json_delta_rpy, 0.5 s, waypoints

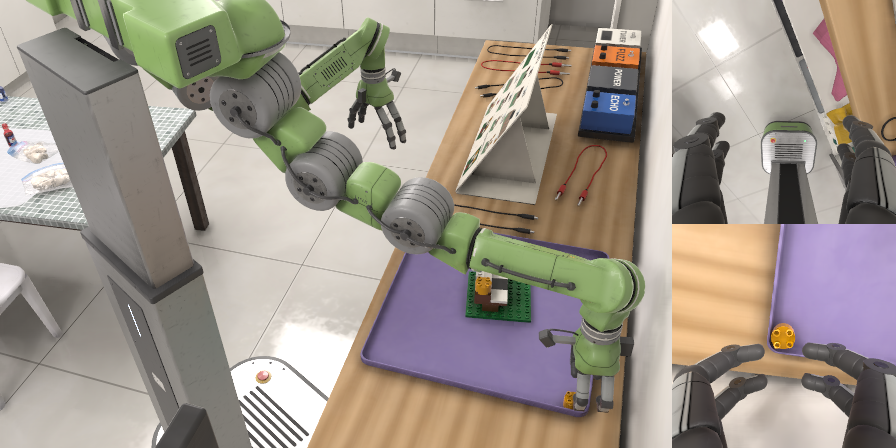R 288 -742 52, 0 0 -100, 80 60 0, 36, tips 18 -26 130, 18 26 131, -18 26 131, -18 -26 131. L 580 52 107, 0 0 -100, 0 -100 0, 126, tips 18 74 147, 18 -74 147, -18 -74 147, -18 74 147. Base. Camera -465 -1054 1068, 48 60 -64, 73 -67 -9

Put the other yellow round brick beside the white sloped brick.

{"right": {"position": {"x": 0.0, "y": -0.6, "z": -34.8}, "rotation": {"roll": -0.1, "pitch": 0.0, "yaw": -0.1}, "thumb": {"thumb_x": 0.0, "thumb_y": -0.2, "thumb_z": 0.7}, "index": {"index_x": 0.0, "index_y": 0.2, "index_z": 0.1}, "middle": {"middle_x": 0.0, "middle_y": 0.1, "middle_z": -0.1}, "ring": {"ring_x": 0.0, "ring_y": 0.7, "ring_z": 0.2}}, "left": {"position": {"x": 0.0, "y": -0.4, "z": -0.1}}}
